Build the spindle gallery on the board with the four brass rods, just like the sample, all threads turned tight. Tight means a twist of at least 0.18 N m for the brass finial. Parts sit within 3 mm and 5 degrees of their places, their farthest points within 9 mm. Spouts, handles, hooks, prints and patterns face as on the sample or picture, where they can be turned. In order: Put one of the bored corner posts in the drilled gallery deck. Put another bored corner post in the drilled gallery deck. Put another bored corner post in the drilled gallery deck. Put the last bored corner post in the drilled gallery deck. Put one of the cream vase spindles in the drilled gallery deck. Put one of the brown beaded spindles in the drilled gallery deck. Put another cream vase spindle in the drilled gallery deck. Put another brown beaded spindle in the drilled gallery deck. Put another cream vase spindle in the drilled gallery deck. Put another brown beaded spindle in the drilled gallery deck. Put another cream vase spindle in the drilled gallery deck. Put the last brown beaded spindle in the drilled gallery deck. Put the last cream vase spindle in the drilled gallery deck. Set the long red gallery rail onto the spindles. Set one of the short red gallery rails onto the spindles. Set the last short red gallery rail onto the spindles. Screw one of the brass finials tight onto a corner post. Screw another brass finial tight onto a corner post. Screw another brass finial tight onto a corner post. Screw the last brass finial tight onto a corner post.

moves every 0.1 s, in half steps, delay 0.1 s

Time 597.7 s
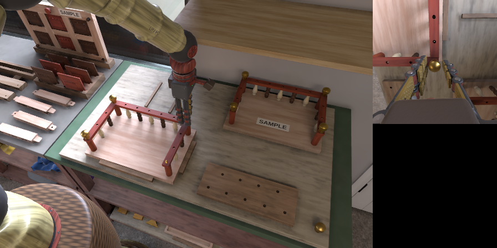C550 R494669400500600500524500597035e441528344

R497496497500388500500
R498498499500396500479
R498498499500432500500
R498496499500472500500
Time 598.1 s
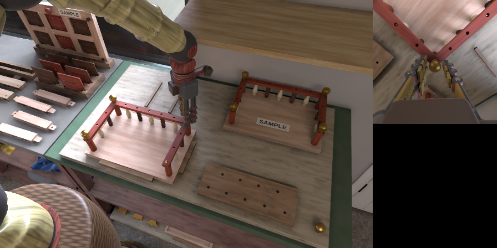C550 R494669400500600500449500586035e441529344

hold
hold
hold
hold
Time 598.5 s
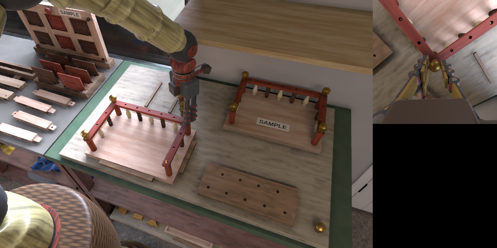C550 R494669400499600500444500583026e441529344

hold
hold
R497496497501546498500
R497496497500594500500
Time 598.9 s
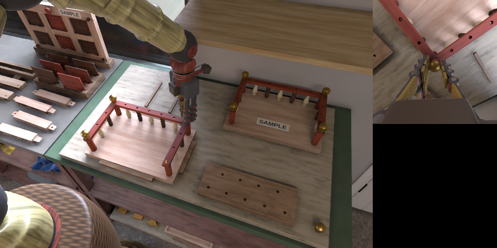C550 R494669400499600500444500583024e441529344

R497496497500612500500
R497496497500612500500
R497496497500612500500
R497496497500612500500
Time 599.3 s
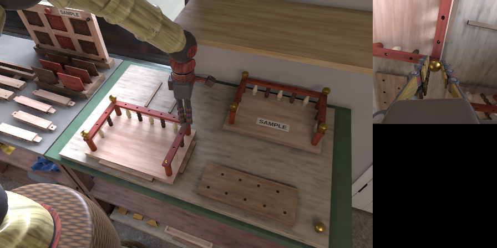C550 R494669400500600500526500597024e441528344

R497496497500612500500
R497496497502612501500
R497496497502612501500
R496496498500612500500
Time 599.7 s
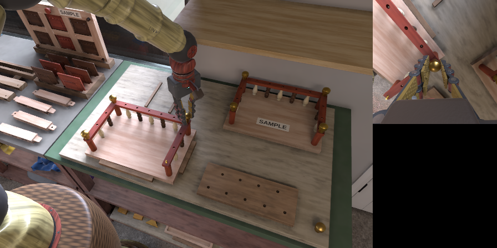C550 R494669400500600500589500545024e441528343

R496496498500612500500
R496496498502612501500
R496496498502612501500
R496496498502612501500
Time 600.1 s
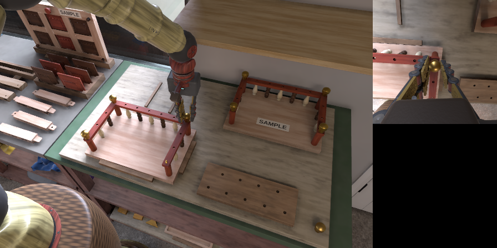C550 R494669400500600500597500474024e441528344

R496496498502612501500
R496496498502612501500
R496496498502612501500
R496496498502612501500
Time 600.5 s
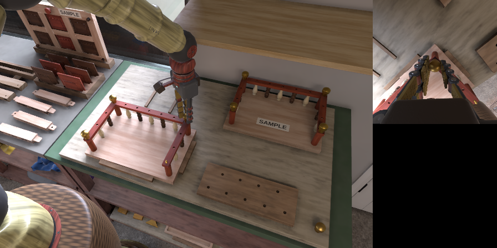C550 R494669400500600500536499407024e441528344

R496496498502612501500
R496496498502612501500
R496496498502612501500
R496496498502614501500
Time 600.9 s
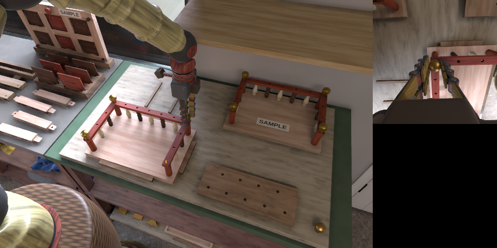C550 R494669400500600499455499411024e441529344

R496496498502614501500
R496496498502612501500
R498496499503612499500
R498496499501612498510
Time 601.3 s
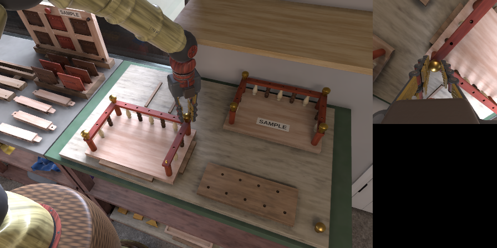C550 R494669400500600499403500474024e441529344

R498494499500612500500
R498494499503604499500
R498494499501566498500
R498494499500524500500
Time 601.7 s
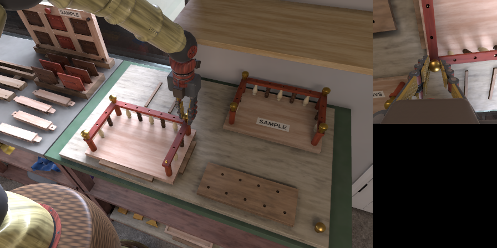C550 R494669400500600500413500549026e441529344

hold
hold
hold
R497498497
hold
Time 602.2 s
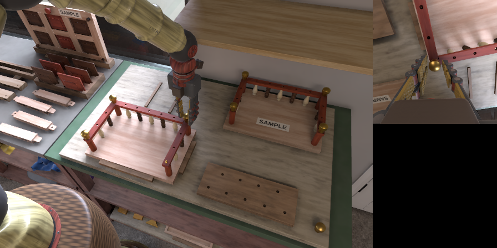C550 R494669400500600500415500553034e441529344

hold
hold
R498496499500454500500
R498496499501408498500
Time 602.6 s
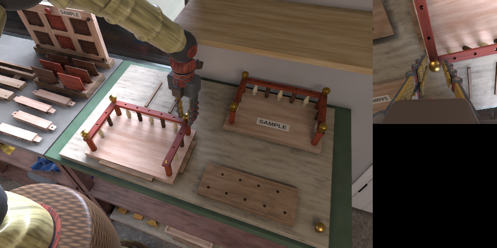C550 R494669400500600500415500552034e441529344

R499496497501390498500
R497496497500388500500
R497496497500388500500
R498496499500388500500
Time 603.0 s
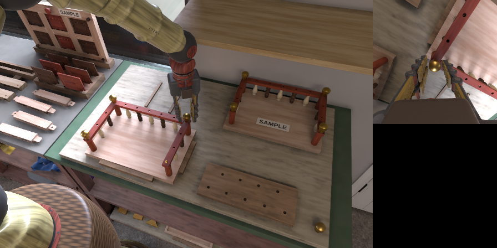C550 R494669400500600500405500470034e441528344

R498496499500388500500
R498496499500388500500
R497496497500390500500
R497496497501390498500
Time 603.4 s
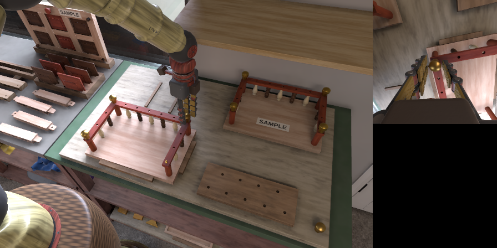C550 R494669400500600500458500409034e441529344

R499496497501388498500
R499496497500388500500
R498496499500388500500
R498498499500388500500
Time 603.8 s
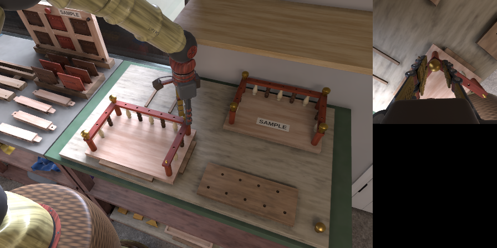C550 R494669400500600500539500408034e441528343

R496498498499388497500
R497496497501388498500
R497496497500388500500
R499496497500388500500
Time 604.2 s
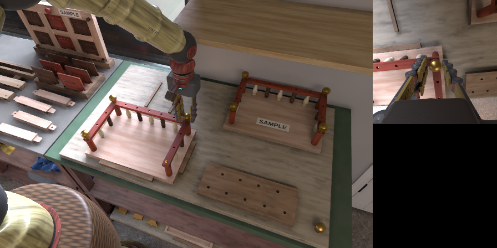C550 R494669400500600500594500467034e441528343

R498496499501388498500
R498496499501390498500
R498496499498390499500
R498496499498388499500
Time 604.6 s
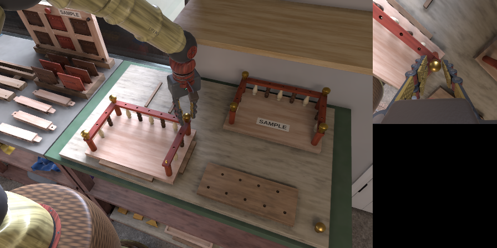C550 R494669400500600500592500538034e441528343

R498496499500388500500
R497496497502388501500
R497496497501388498500
R499496497501388498500
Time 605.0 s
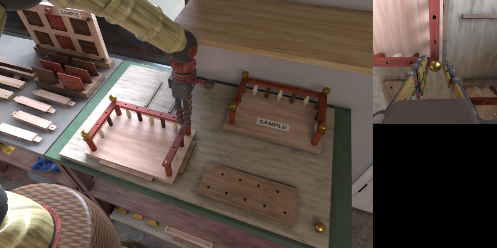C550 R494669400499600500534500594034e441529344

R498496499500388500500
R498496499500396500479
R496498498500434500500
R497498497500474500500
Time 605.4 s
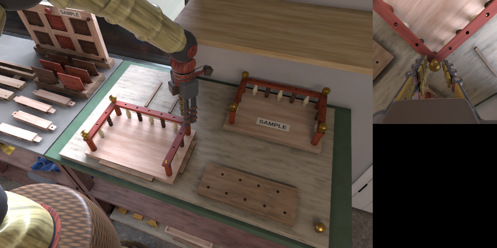C550 R494669400500600500449500586034e441529344

R497496497500494500500
hold
R498496499
hold
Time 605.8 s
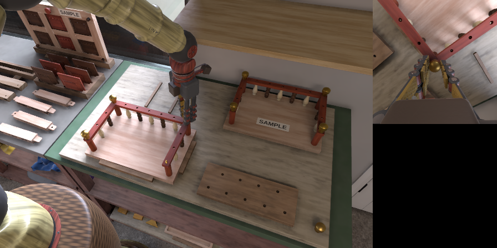C550 R494669400500600500444500583025e441529344

hold
hold
R498496499501546498500
R498496499500592500500
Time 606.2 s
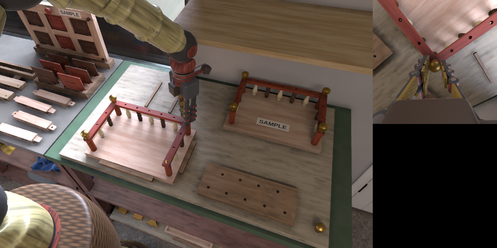C550 R494669400500600500447500585024e441529344

R498496499500610500500
R499496497500612500500
R499496497500612500500
R499496497500612500500
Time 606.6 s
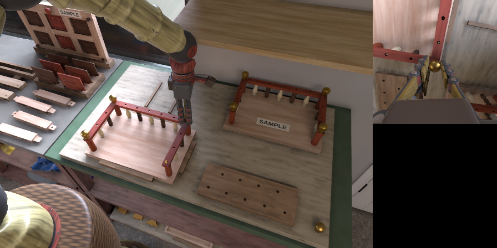C550 R494669400500600500526500597024e441529344

R499496497500612500500
R499496497500612500500
R497496497500612500500
R497496497500612500500
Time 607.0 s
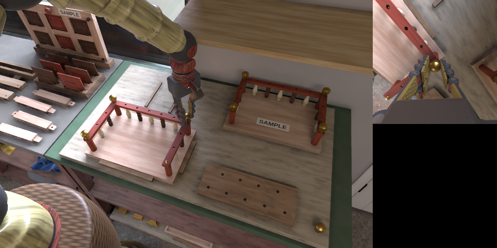C550 R494669400500600500589500545024e441529344

R497496497500612500500
R497496497500612500500
R497494497500612500500
R497494497502612501500
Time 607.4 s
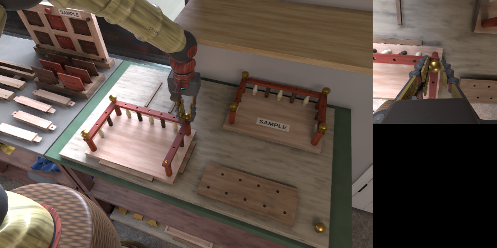C550 R494669400500600500593500464024e441529344

R497494497502612501500
R497494497500614500500
R496494498500614500500
R496494498502612501500
